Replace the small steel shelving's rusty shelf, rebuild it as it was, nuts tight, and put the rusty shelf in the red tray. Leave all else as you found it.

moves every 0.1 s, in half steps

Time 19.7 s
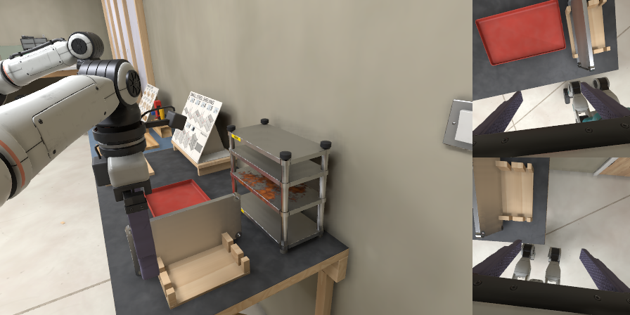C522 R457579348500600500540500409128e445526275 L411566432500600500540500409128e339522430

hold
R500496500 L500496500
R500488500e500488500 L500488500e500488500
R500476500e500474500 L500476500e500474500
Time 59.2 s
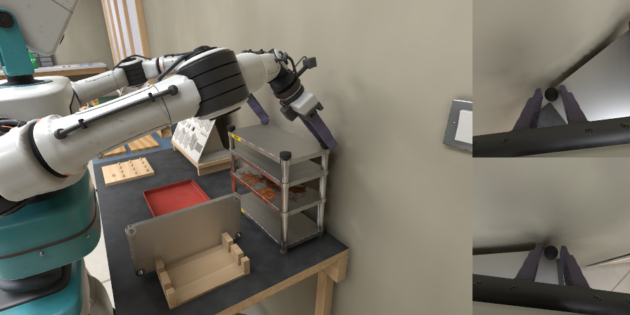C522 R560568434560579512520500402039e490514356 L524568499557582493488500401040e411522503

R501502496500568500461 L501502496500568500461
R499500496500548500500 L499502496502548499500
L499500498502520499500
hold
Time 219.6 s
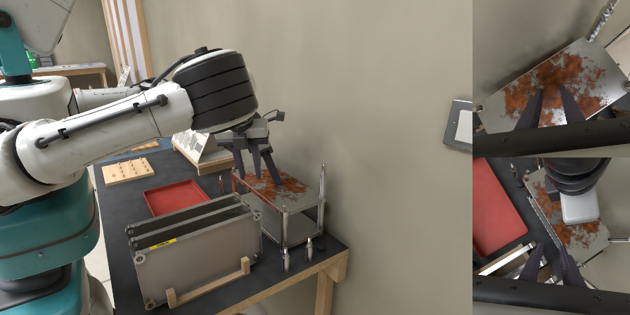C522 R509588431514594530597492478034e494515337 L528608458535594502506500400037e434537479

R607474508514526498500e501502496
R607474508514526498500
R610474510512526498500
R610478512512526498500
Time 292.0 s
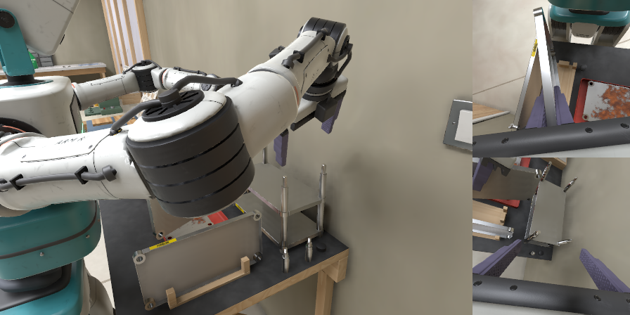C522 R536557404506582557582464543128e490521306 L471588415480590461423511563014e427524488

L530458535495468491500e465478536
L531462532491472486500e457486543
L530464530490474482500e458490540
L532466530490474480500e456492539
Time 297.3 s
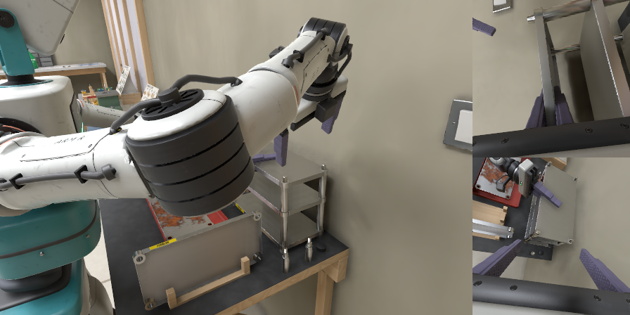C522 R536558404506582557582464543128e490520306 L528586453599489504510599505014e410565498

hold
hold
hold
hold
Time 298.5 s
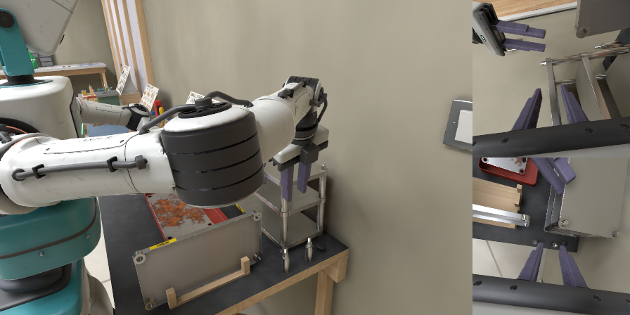C522 R530591402503596529586482548035e493524314 L516588433597498474502600501042e406561503

R480608489471504503500e512516546 L467504454496522508500
R481606491472504505500e513520557 L452506473483510520500
R483604493472504505500e511526562 L433512500471500534497
R487590492474504504500 L423514530466494540500
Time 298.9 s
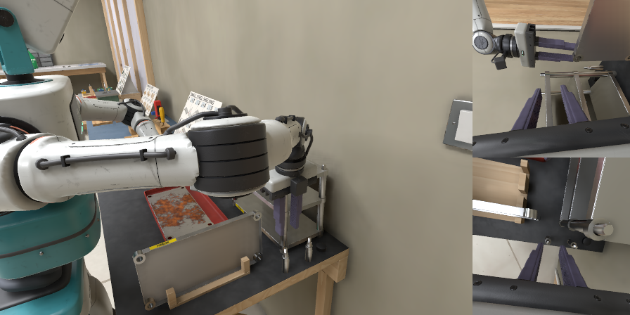C522 R526615400500600507588496548035e496529326 L503590430594511468483598486042e401557508

R494568494480504502500 L422516553468490537500
R497536497489502499500 L427516569471490534500e414460539
R499510498496500499500 L434518577471488534500e410454534
L442518583470484532500e410456526
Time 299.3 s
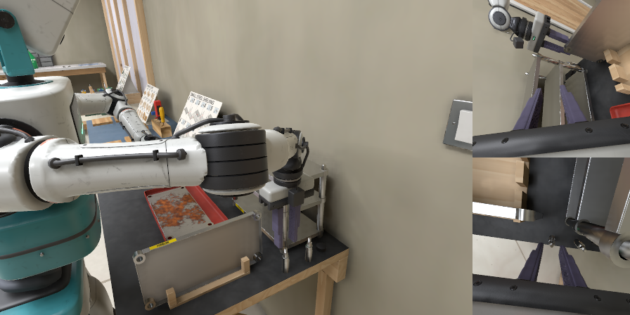C522 R526621399500600500588500547035e497533333 L488594446591530472461584462039e382548517

L448520589472482532497
L454524594473482534500
L463526595473478534500
L474528598473474534500
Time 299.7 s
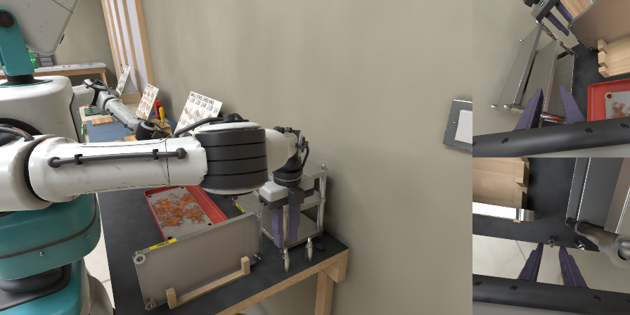C522 R526621399500600500588500547035e497533333 L478599466586547478450561439036e364539519

R500500500 L483532600471472536500
L497534597471468536500
L510534593473464536500e535444498
L525538588473462536500e553456496
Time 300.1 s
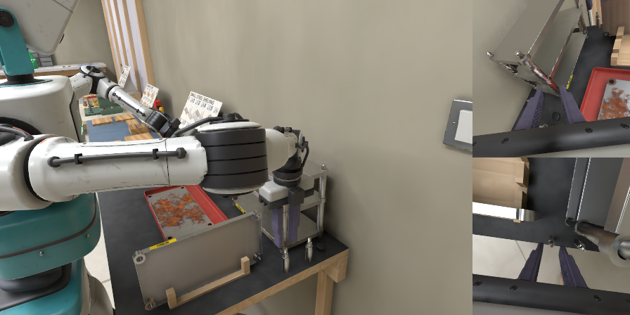C522 R526621399500600500588500547035e497533333 L479606488575564486456533416036e365527519

L538538582475460533500e573466492
L552536574478458532500e587486490
L564536564480456529500e586510488
L573536553481456527500e591536484
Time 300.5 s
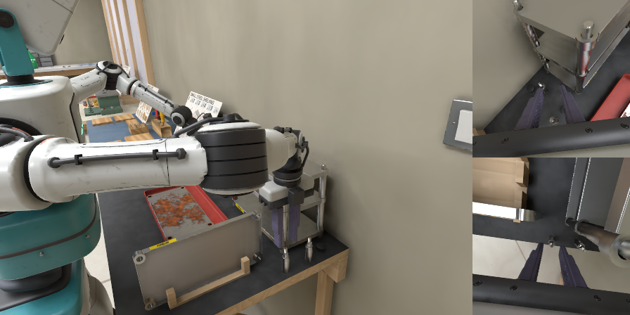C522 R526621399500600500588500547035e497533333 L492615503562579496480510402036e383524517

L578532543485458526500e592548478
L570526529488462521500
L554520519490470516500
L530510509496482508500
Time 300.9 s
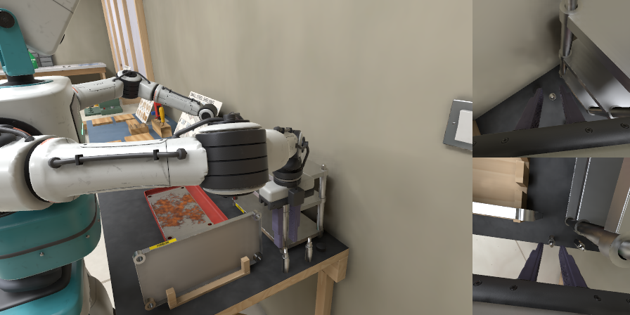C522 R526621399500600500588500547035e497533333 L506619509550587502504500400036e401532510

hold
hold
hold
R503512501 L501512502
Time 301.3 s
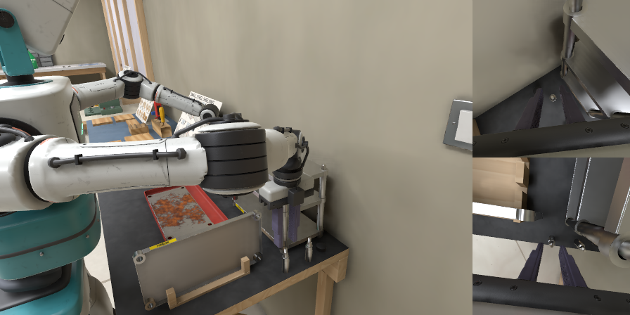C522 R526621399500600500588500547035e497533333 L506620509550587503506500400036e403532510

R503526501 L503526501
R500536500 L503536501
R502542499 L500540500
R502552499 L500552500
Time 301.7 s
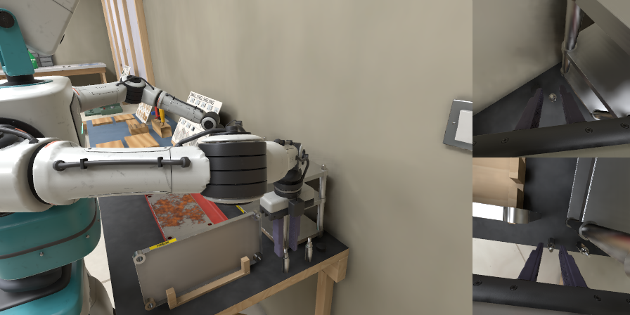C522 R526630399500600500588500547035e497537334 L506628509550587503506500400036e405536509

R500562500e498524513 L500562500
R500558500e498524513 L500558500
R501544502 L500544500
R500526500 L500526500
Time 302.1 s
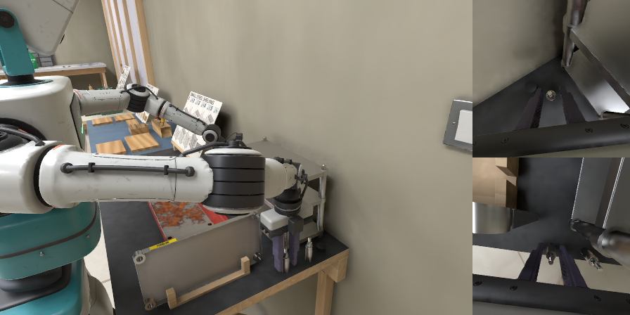C522 R526641399500600500588500547035e496543337 L506640509550587503505500400036e407544507

R500510500 L500510500
hold
hold
hold
R500500500500500500466 L500500500500500500464
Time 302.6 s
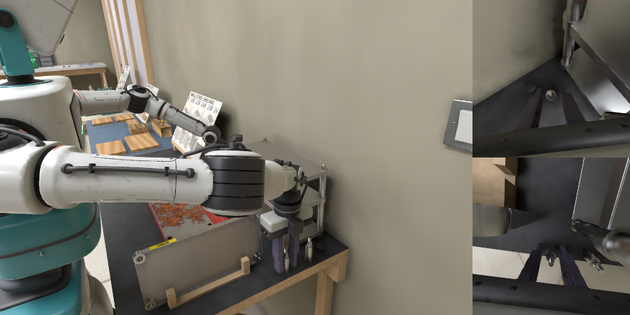C522 R526642399500600500588500547035e496544337 L506640509550587503506500400036e407544507

hold
L500502500
hold
hold
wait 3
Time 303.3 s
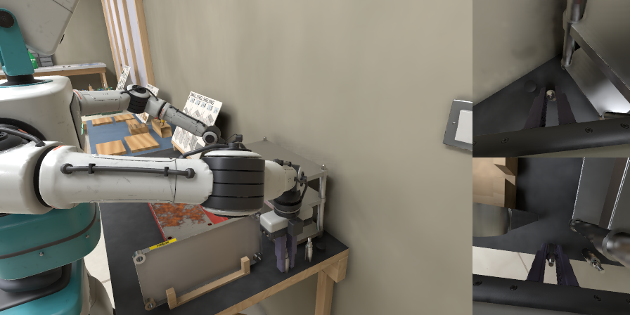C522 R526642399500600500588500547018e496544337 L506640509550586503506500400018e407544507

R500478500 L500480500e497480503
R500458500 L500458500
R500448500 L501446502
R500452500 L500452500
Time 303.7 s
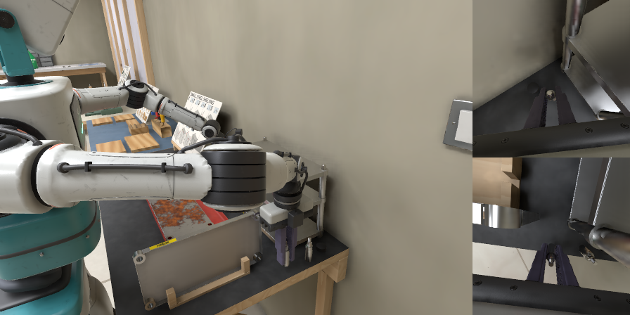C522 R526635399500600500588500547018e497540335 L506633509550586503506500400018e406539508

R501470502 L500470500
R500490500
hold
hold
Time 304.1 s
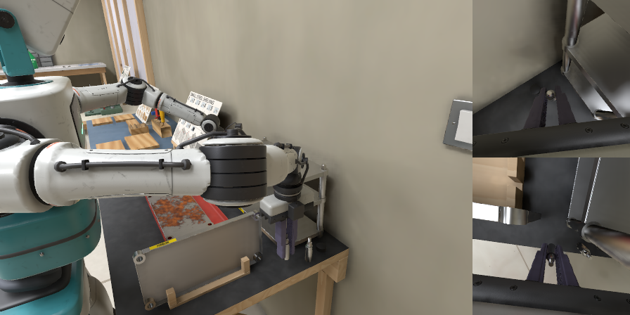C522 R526631399500600500588500547018e497539335 L506629510550587503506500400018e405538509

R496478495 L500470500
R493452492 L501438502
R491428492e500456479 L501410504e487456506
R490414495e499448484 L503398503e486446502
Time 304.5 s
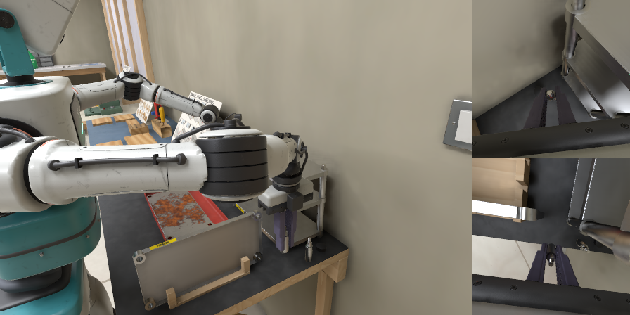C522 R525621398500600500588500547018e497533331 L506617510550586503506500400018e402532510

R494408500 L511392501e491448499
R494408508 L517392495
R497408518 L527394487
R501410525 L538400480
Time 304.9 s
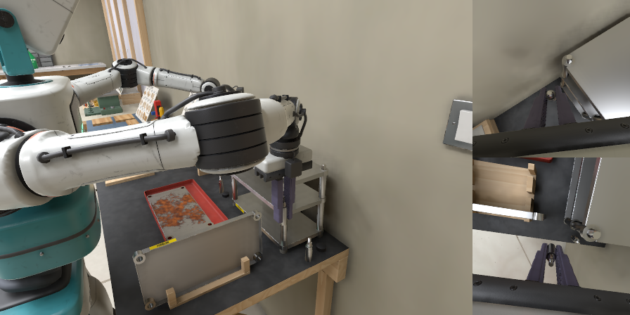C522 R524601400500600500588500547018e496523330 L510593509550586503505500400018e402522509

R504412534500500500500 L550408472e544464465
R507416542 L556422466e553466456
R511422549 L554452466
R513434555 L547482471
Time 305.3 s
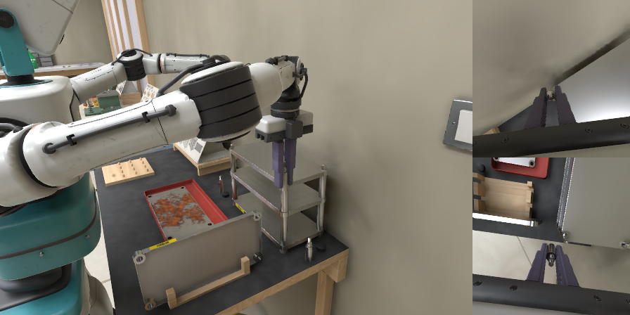C522 R525582408500600500588500547018e494516340 L521577502550587503505500400018e413515500

R512466553 L526500483
R511496541e490496549 L509500495
R507506521
R502502506
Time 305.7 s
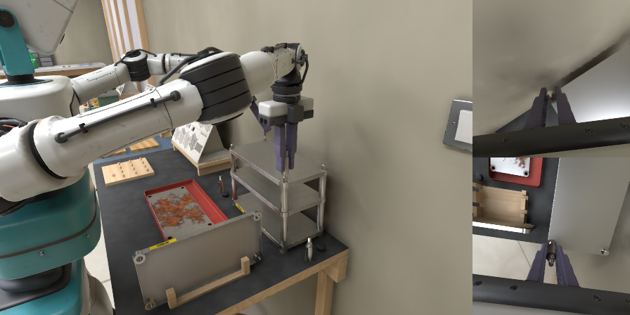C522 R527578417500600500588500547018e492515351 L525577499550587503505500400018e416516497

hold
hold
hold
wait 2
L501498502
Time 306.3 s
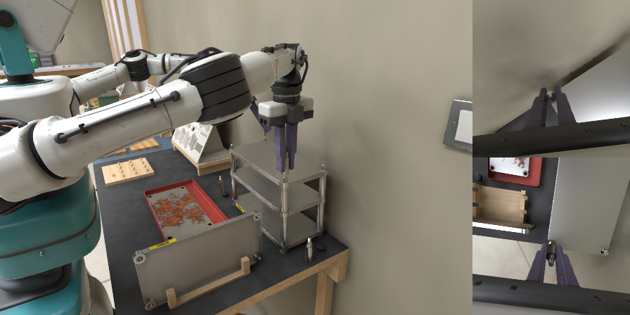C522 R527578417500600500588500547018e492515351 L525577499550587503505500400018e416516497

hold
L500500500
hold
hold
R501506502 L498504501499500498500
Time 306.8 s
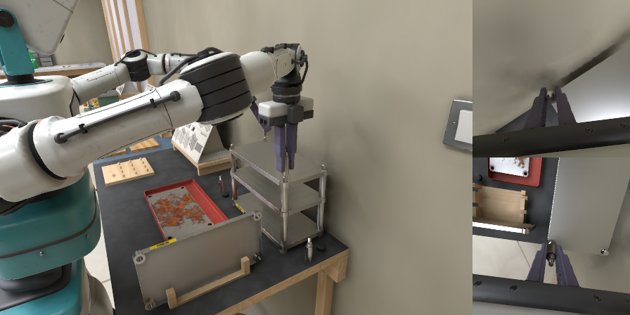C522 R527578417500600500588500547018e492515351 L525577500550586503505500400018e416516497

R501512502 L496508501499500496500
R501516502 L496512501499500496500
R500518500 L500516500
R499520498 L499522498
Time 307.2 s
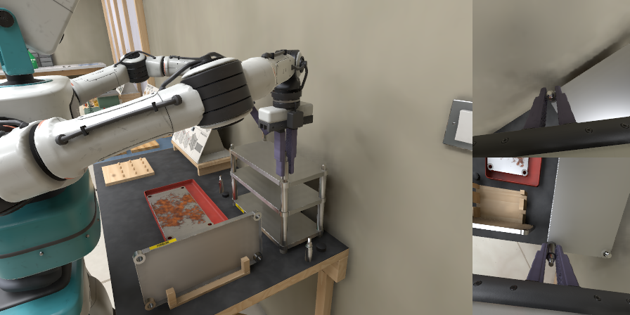C522 R527582417500600500588500547018e492517351 L524580500552585502505499400018e414517499

R500522500 L500522500
R500514500 L500512500
L500504500
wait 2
R500514500 L503510501
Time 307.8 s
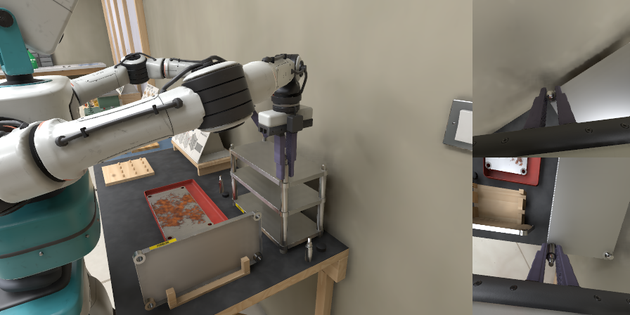C522 R527583417500600500588499547018e493518350 L524582500552585503505500400018e414518500

R500520500 L504518501
R500528500 L504524501
R500534500 L506530500
R503534501
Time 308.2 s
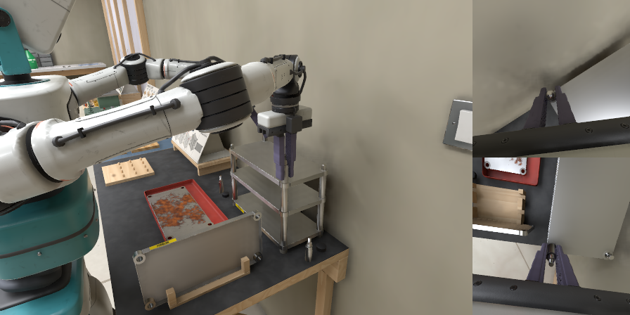C522 R527584417501600501588498547018e493518350 L525582500553585503506500400018e415519499

L506530500
hold
hold
R502522499 L504522501
R502514499 L503514501
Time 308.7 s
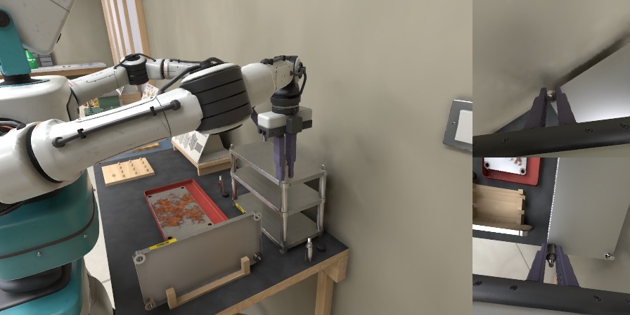C522 R527584417501600501588499547018e493519350 L525582500553585503506500400018e415519499

R502504499 L500506500
R502496499 L498498501
L498496501
hold
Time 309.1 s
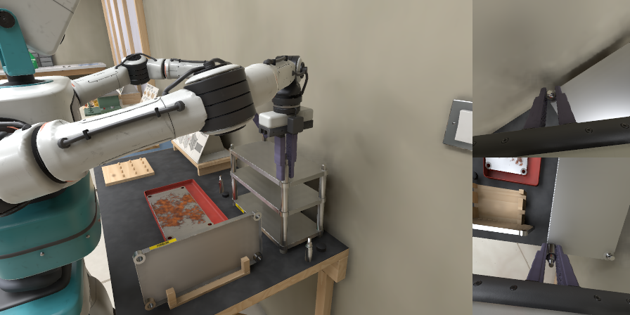C522 R527584417500600500588500547018e493519350 L524582500552586503506500400018e414519500

hold
R500496500500500500518 L500496500500500500518
hold
hold
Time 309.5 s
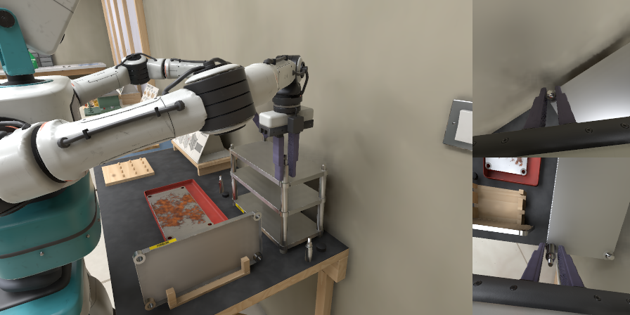C522 R528584417500600501588500547036e493519350 L525582500552586503506500400019e415519499

hold
hold
hold
R500492500 L500492500
R500474500 L500476500
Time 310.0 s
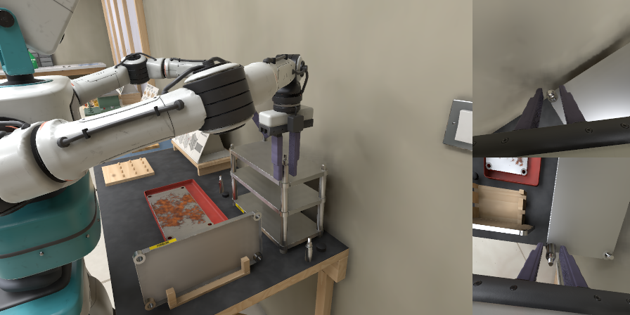C522 R528583417500600500588500547036e493518350 L524581500552586503506500400036e414518499

R500454500e491474505 L500454500e498476492
R497438499 L498436501e499470490
R499436498 L500436500e499474490
R500448500 L499448498e501480491
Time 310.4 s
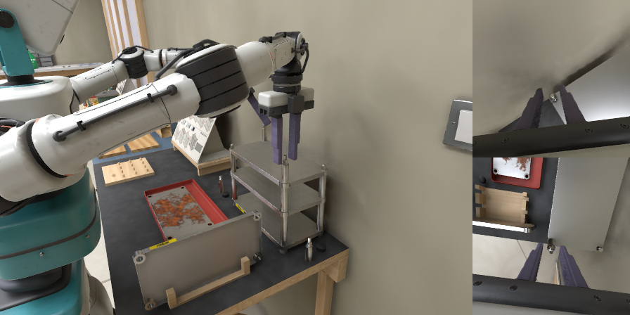C522 R527571417500600501588500547036e491512352 L524568500552585503506500400036e414513498

R501462496502508499500 L494466500501508504500e502488493
R501468489508522498500 L482482502504520513500
R502484479514530498500 L466496500505528517500
R505506469516532499500 L452516500507532517500
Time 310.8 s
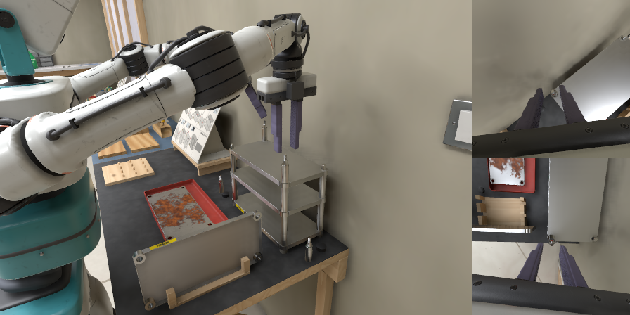C522 R528564415502600506594496534036e491509345 L520563500545589498492502400036e415511496

R508528464516532499500 L442536508507532517500
R510544464515532500500 L434550510507532517500
R512556465515532502500 L432560511509532516500
R516564470517532501500e503528430 L432564511509532514500e465514530
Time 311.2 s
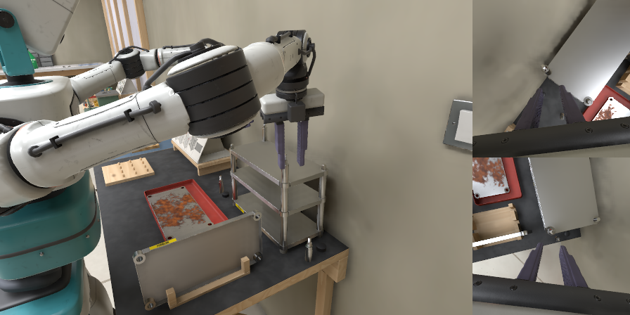C522 R530573407506598517599493509036e493514328 L506573502533594495467506406036e409515503

R522572476516532499500e500528439 L432568511507534515500e466514525
R524574482516532499500 L435570512507534515500
R525576492516532499500 L438574515507532515500
R527578500516532499500 L442576514509532514500
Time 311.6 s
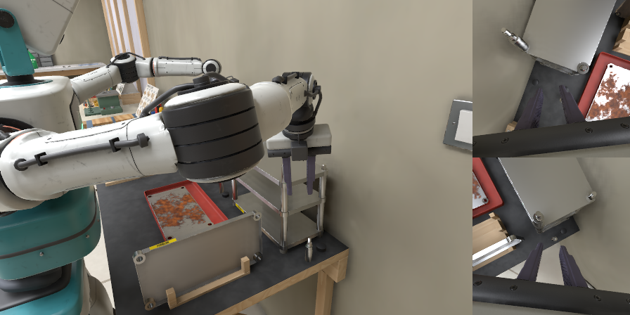C522 R535589403512595528598493483036e494521317 L492589505522597493444507418036e402519508

R527578506516532499500 L448578514509534514500
R529576512516532497500e503532495 L454578514509534514500e498526507
R527576521516532497500e504530505 L460578512509532514500e505524503
R525574526518532498500e506532513 L466578511507532515500e516528497
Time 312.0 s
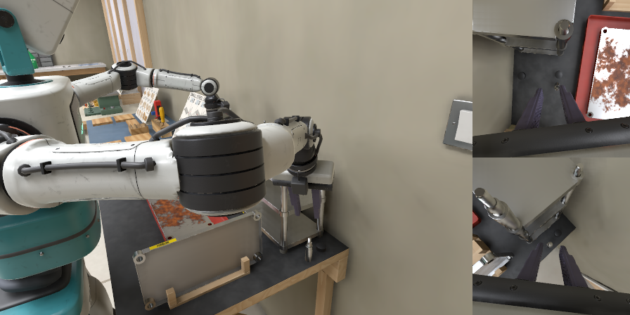C522 R541606406521591535591495458036e494529316 L481606508510599496424505435036e401525510

R522570524516530499500 L476574510507530515500e520526492
R517562522514528498500 L486568509508528512500
R510542518512520498500 L493548504507520508500
R503518510506510498500 L496522501503508503500
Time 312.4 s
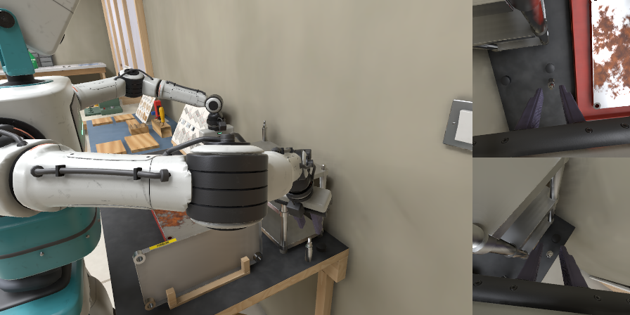C522 R545620411529587540580500441036e495536319 L477621509500600500412500452036e405531508

hold
hold
hold
R504512499 L503510501
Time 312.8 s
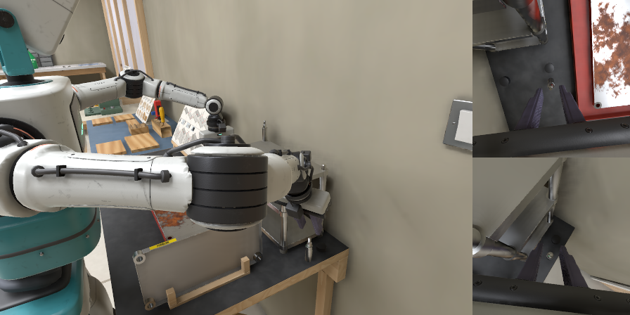C522 R545620411530587540580500439036e495536319 L477621509500600500412500453036e405531508

R504524499 L503524501
R502534499 L501534502
R502540499 L501540502
R500554500 L500554500
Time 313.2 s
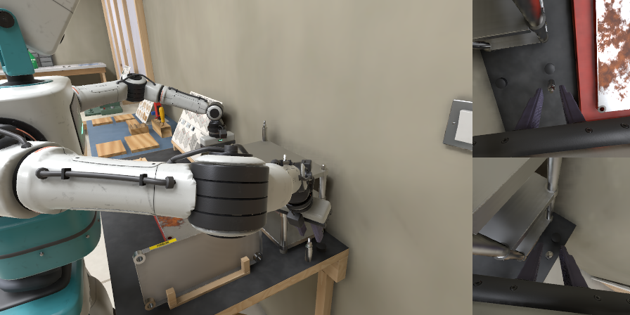C522 R545627411530587540580500439036e496539321 L478628510500600500412500453036e407535507

R500562500 L500562500
R500558500 L500558500e514528491
R500544500e500518515 L500544500e510516491
R500526500 L500524500e507514496
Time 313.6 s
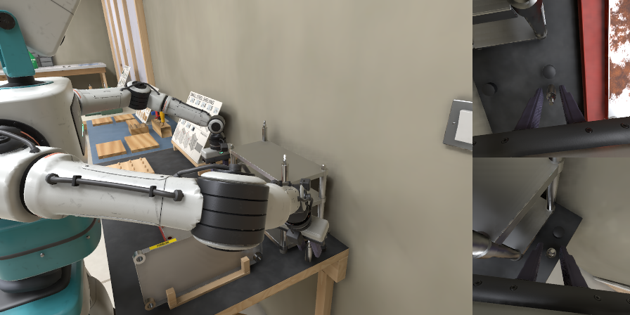C522 R545639411530587540580500439036e496546324 L477641510500600500412500453036e409541506

R500508500 L502510499e503504497
R499504498 Le502504499
R502500499
hold
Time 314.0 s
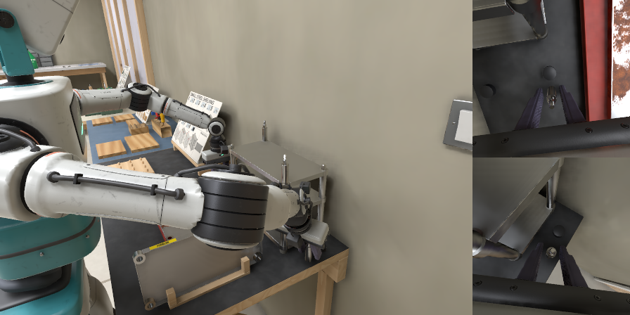C522 R545641411530587540580500439036e496546325 L478642510500600500412500453036e410542505

R500500500500498500464 L500500500500500500464
L500500500
hold
hold
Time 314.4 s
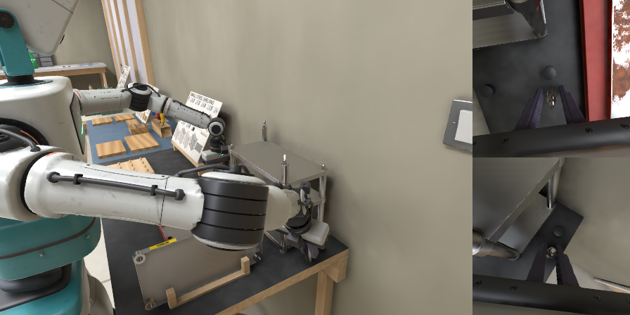C522 R545641411530587540580500440018e496546324 L478642510500600500412500453036e410542505

hold
hold
hold
hold
R500478500 L500478500
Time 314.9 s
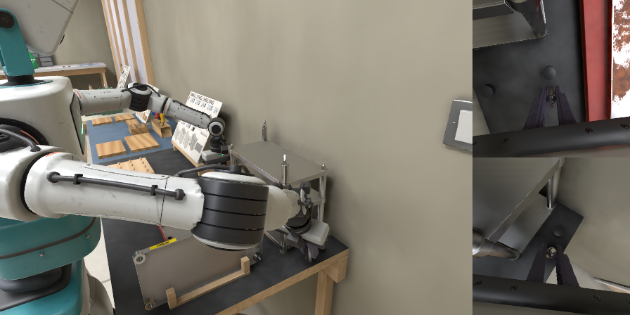C522 R545640411530587540580500440018e496546324 L477642510500600500412500453018e410542505

R500456500 L500456500
R500448500 L500448500
R501452502 L500452500
R498472501 L500472500
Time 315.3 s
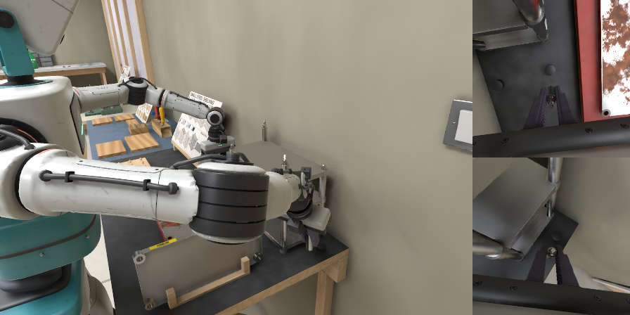C522 R546630411530586540580500440018e496542322 L478631510500600500412501453018e407537507

R500490500
R500500500 L499500498
hold
R500496500 L500496500
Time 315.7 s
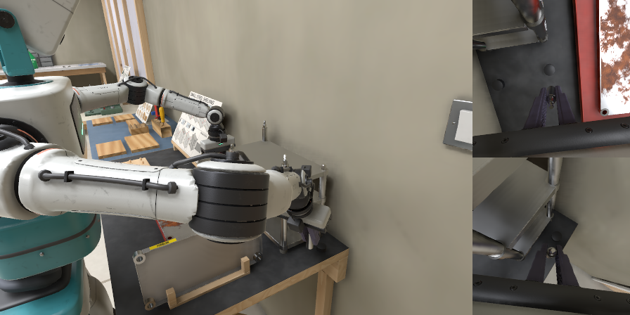C522 R545629411530587540580500440018e496541321 L477631510500600500412500453018e407537507

R504476499e502498499 L502476499e500482500
R508450500e501472496 L503450495e496466501
R515428502e501460496 L507426487
R523412506e499460498 L511412480e500476500
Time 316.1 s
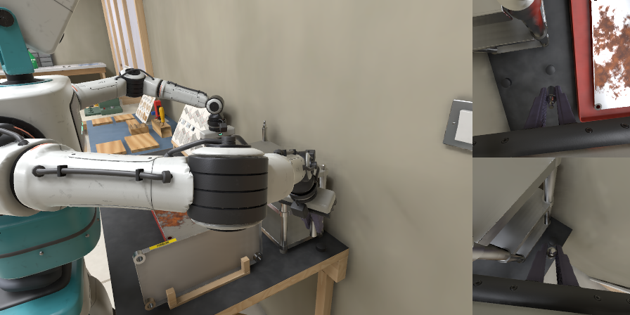C522 R548617411530586540580500440018e496536320 L479618508501600500412501453018e406530507

R528408508e500466508 L515408474e505464494
R528408514e500468515 L517412467e510450486
R529408525e502466527 L522410462e515450481
R527414532e501466537 L523416459
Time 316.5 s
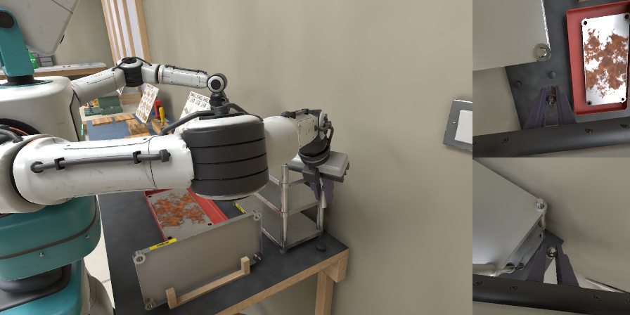C522 R554596415530587540580500440018e496529323 L483598500500600500412501453018e408521505

R525416540e502472547 L527416458
R522418550e499474557 L526420454
R517426560e497474570 L528422449
R513436567 L530430449
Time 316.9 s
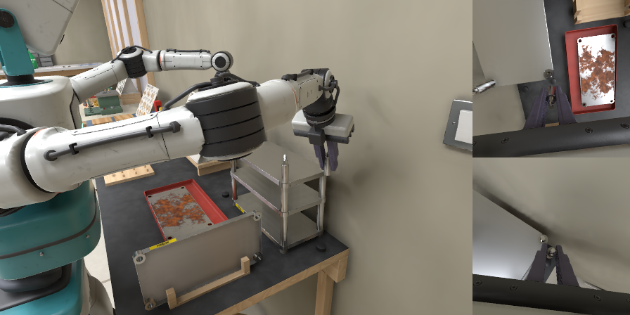C522 R558579427529587540580500440018e496522336 L489580490500600500412500453018e413513499

R506464561 L526462456
R502492547 L519496467
R502502527 L511504482
hold
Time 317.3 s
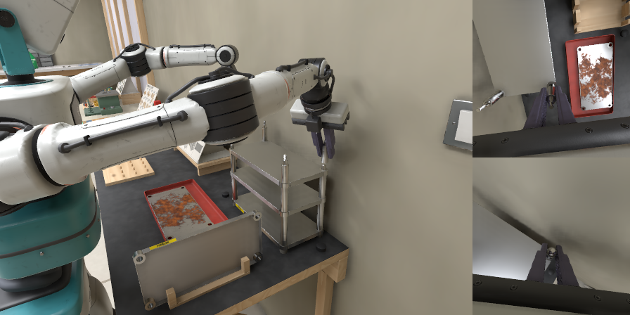C522 R559577435530587540580500440018e494522348 L492578484500600500412500453018e418512494

hold
hold
R500506500502500499500 L499508498
R500510500504500499500 L497514499
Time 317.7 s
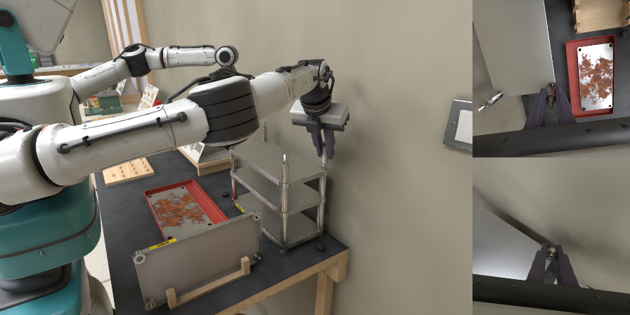C522 R559577435530586541580500440018e494522347 L492579483500600500412500453018e418512494

R499514498 L497516499
R497518499502500499500 L500516500
R500522500 L500520500
R500522500 L500522500
